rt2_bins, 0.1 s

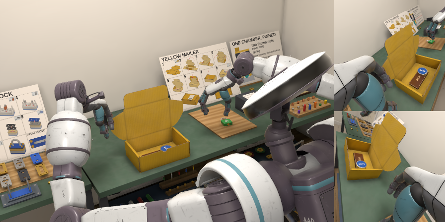R 779 -228 1022, 0 -1 -100, 72 69 0, 67, tips 21 14 153, 30 102 155, 6 102 154. L 776 271 1088, -14 -22 -97, -84 54 0, 36, tips 21 -30 153, 30 -86 155, 6 -86 155. Base. Camera -561 690 1849, 80 -40 -45, -47 -88 -5

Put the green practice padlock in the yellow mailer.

0 137 113 127 128 128 147 110 128 128 128 128 128 128 128 128 128 128 128 128 128 128 128 178 128 128 128 128 128 128 128 128 128 128 128 128
